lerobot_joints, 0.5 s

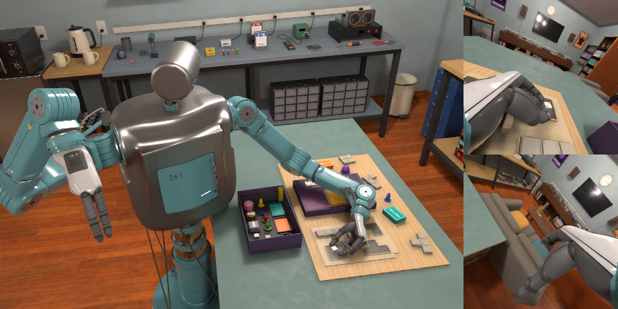R joints 114 45 -50 92 76 -115 38, 489 -287 474, 0 0 -100, 100 0 0, 96, tips 15 -12 123, 21 106 124, 4 106 125. L joints 20 36 9 61 104 -76 -17, 486 357 23, -5 -91 -41, -100 6 -1, 14, tips 17 -27 124, 15 -68 125, 6 -44 74. Torso joints 308. Base. Camera 1099 -266 958, -76 34 -56, 44 89 -6
{"right_j1.pos": 114.0, "right_j2.pos": 45.3, "right_j3.pos": -50.2, "right_j4.pos": 92.0, "right_j5.pos": 75.6, "right_j6.pos": -114.8, "right_j7.pos": 38.5, "right_grip.pos": 100, "right_thumb_x.pos": 15.0, "right_thumb_y.pos": -12.0, "right_thumb_z.pos": 123.1, "right_index_x.pos": 21.2, "right_index_y.pos": 105.6, "right_index_z.pos": 124.3, "right_middle_x.pos": 4.0, "right_middle_y.pos": 106.3, "right_middle_z.pos": 125.3, "left_j1.pos": 20.5, "left_j2.pos": 36.3, "left_j3.pos": 9.2, "left_j4.pos": 61.3, "left_j5.pos": 104.3, "left_j6.pos": -76.4, "left_j7.pos": -16.7, "left_grip.pos": 15, "left_thumb_x.pos": 16.6, "left_thumb_y.pos": -26.7, "left_thumb_z.pos": 124.0, "left_index_x.pos": 15.4, "left_index_y.pos": -68.1, "left_index_z.pos": 125.1, "left_middle_x.pos": 6.5, "left_middle_y.pos": -43.8, "left_middle_z.pos": 74.2, "t1.pos": 307.8, "forward.pos": 0.0, "left.pos": 0.0, "turn_left.pos": 0.0}

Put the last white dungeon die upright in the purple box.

{"right_j1.pos": 114.0, "right_j2.pos": 45.3, "right_j3.pos": -50.2, "right_j4.pos": 92.0, "right_j5.pos": 75.6, "right_j6.pos": -114.8, "right_j7.pos": 38.5, "right_grip.pos": 100, "right_thumb_x.pos": 15.0, "right_thumb_y.pos": -12.0, "right_thumb_z.pos": 123.1, "right_index_x.pos": 21.2, "right_index_y.pos": 105.6, "right_index_z.pos": 124.3, "right_middle_x.pos": 4.0, "right_middle_y.pos": 106.3, "right_middle_z.pos": 125.3, "left_j1.pos": 20.3, "left_j2.pos": 36.3, "left_j3.pos": 9.2, "left_j4.pos": 61.4, "left_j5.pos": 104.2, "left_j6.pos": -76.3, "left_j7.pos": -16.7, "left_grip.pos": 0, "left_thumb_x.pos": 16.1, "left_thumb_y.pos": -40.8, "left_thumb_z.pos": 121.4, "left_index_x.pos": 16.5, "left_index_y.pos": -53.7, "left_index_z.pos": 122.6, "left_middle_x.pos": 6.5, "left_middle_y.pos": -43.8, "left_middle_z.pos": 71.2, "t1.pos": 307.7, "forward.pos": -0.1, "left.pos": 0.0, "turn_left.pos": 0.0}
